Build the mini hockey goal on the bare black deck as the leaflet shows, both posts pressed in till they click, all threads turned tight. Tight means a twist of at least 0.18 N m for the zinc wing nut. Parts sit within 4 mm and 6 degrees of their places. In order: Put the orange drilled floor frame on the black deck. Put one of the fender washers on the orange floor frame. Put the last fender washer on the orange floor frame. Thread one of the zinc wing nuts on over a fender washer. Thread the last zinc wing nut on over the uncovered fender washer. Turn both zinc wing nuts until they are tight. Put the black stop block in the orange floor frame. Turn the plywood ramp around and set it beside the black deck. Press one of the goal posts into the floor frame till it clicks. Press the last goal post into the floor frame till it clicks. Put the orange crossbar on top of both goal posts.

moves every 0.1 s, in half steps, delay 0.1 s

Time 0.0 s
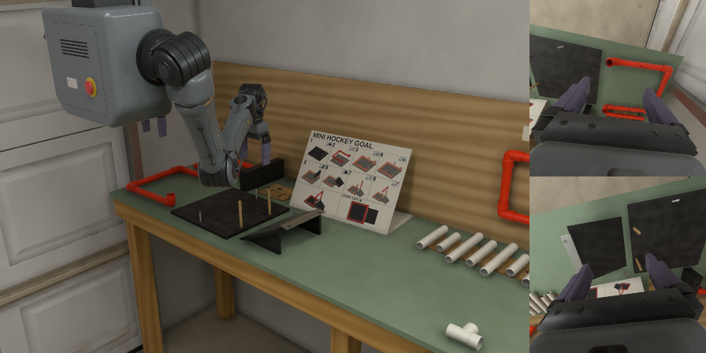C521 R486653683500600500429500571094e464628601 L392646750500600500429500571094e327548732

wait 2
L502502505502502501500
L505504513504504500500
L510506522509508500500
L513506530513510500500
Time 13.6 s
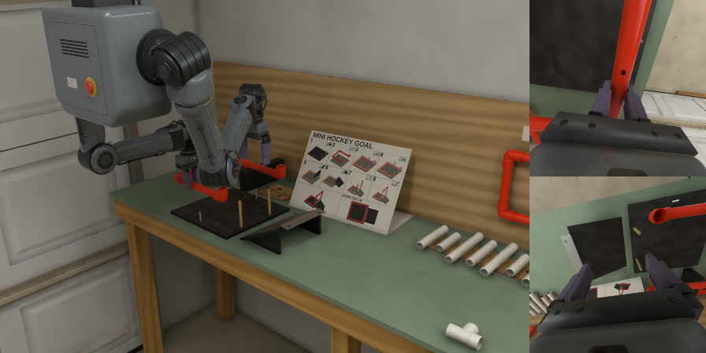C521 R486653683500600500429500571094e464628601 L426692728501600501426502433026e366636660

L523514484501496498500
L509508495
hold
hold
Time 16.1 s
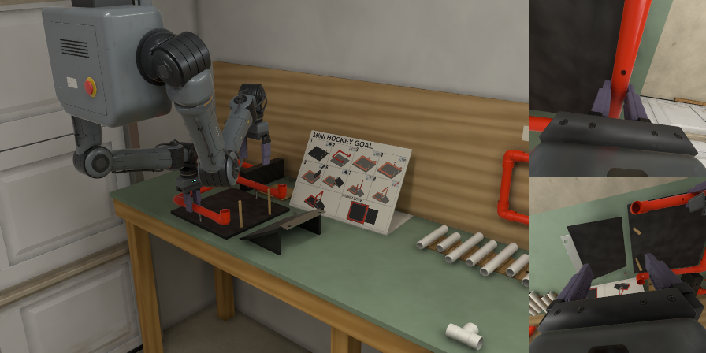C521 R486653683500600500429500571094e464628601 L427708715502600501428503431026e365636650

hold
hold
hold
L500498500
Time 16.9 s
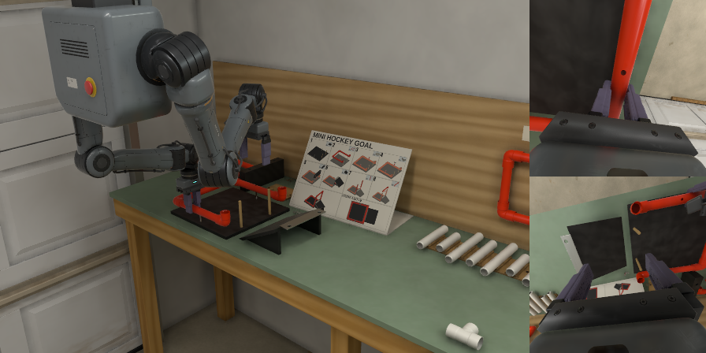C521 R486653683500600500429500571094e464628601 L427709715500600500428500430026e366636652

L502520501
L501518503
L502514501
L502510501
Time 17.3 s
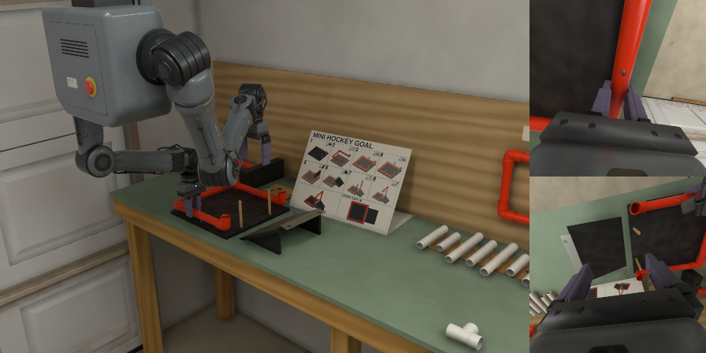C521 R486653683500600500429500571094e464628601 L427714715500600500428500430026e366636652

hold
hold
hold
L501500503500500500520
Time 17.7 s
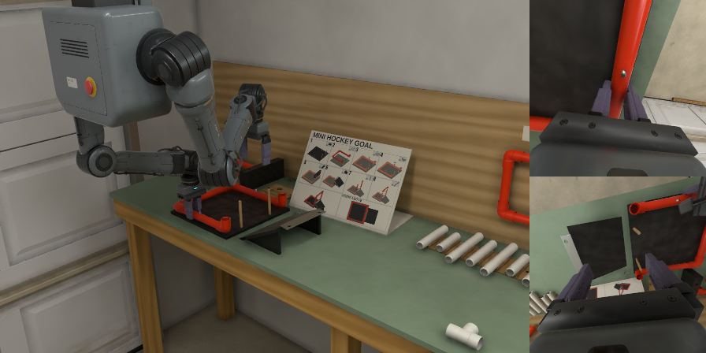C521 R486653683500600500429500571094e464628601 L427715714500600500428500430026e367636652

hold
hold
hold
L499502497
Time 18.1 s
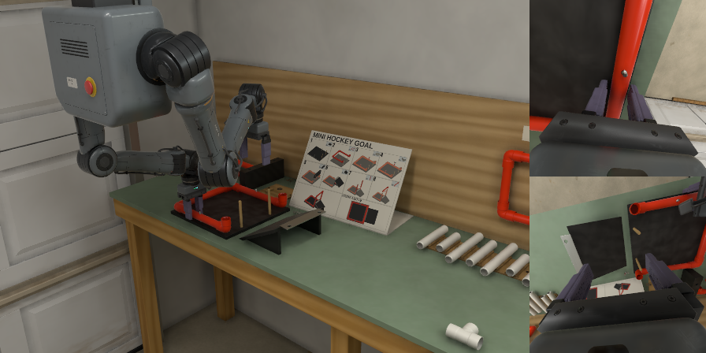C521 R486653683500600500429500571094e464628601 L427715715500600500428500430045e367636653

hold
hold
hold
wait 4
L498486499
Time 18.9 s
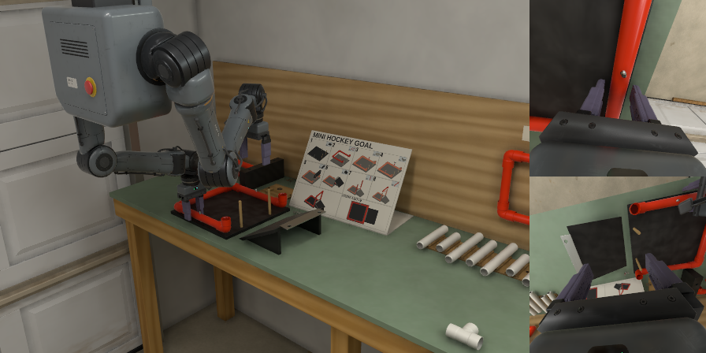C521 R486653683500600500429500571094e464628601 L427716715500600500428500430046e367636652

L498468499
L497444501500496500500
L492428503500490500488
L475442506500474500500
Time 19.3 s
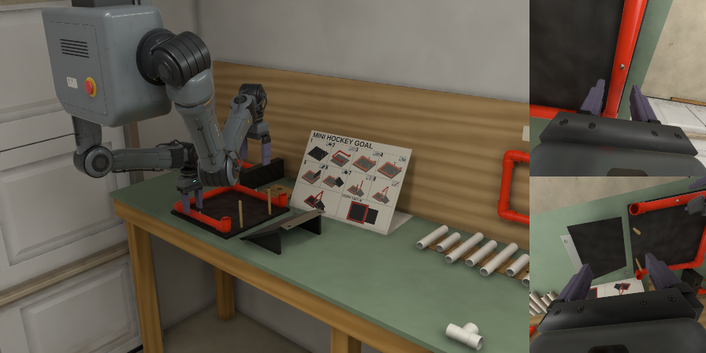C521 R486653683500600500429500571094e464628601 L427708715500600500429500429046e365636652

L461466509500456500500
L453476511500444500500
L449474514500440500500
L449474514499442502500
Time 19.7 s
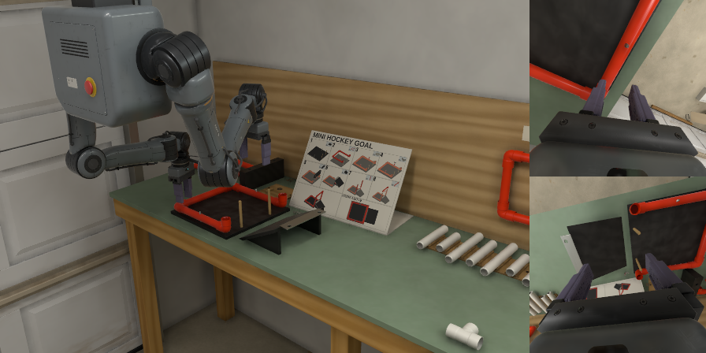C521 R486653683500600500429500571094e464628601 L418698717500600500458500409035e359635651

L455476512499446502500
L464480512500454500500
L470486508500466500500
L480490504500476500500
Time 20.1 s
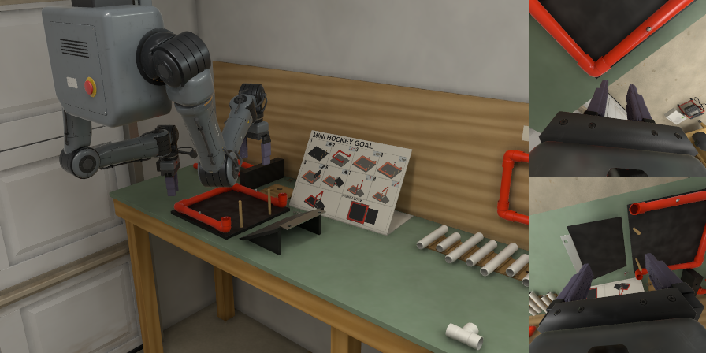C521 R486653683500600500429500571094e464628601 L408693719500600500496500400034e355635650

L488494503500486500500
hold
L499500502
hold
hold
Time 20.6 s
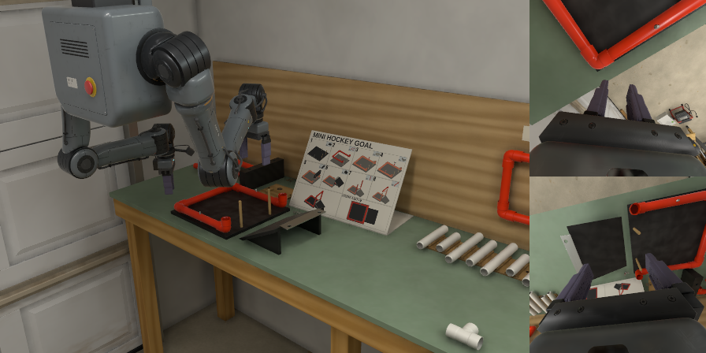C521 R486653683500600500429500571094e464628601 L406692720500600500504500400034e354635650

B501500499
B509500490
B523500477
L507498503500498500500 B532500468
B530500470
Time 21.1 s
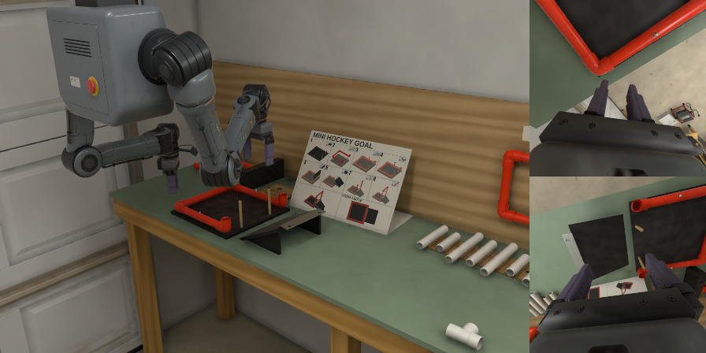C521 R489653683500600500431500572094e467628602 L410692721500600500502500400034e358635655

B518500482
B511500490
L493502497 B517501485
B528502476
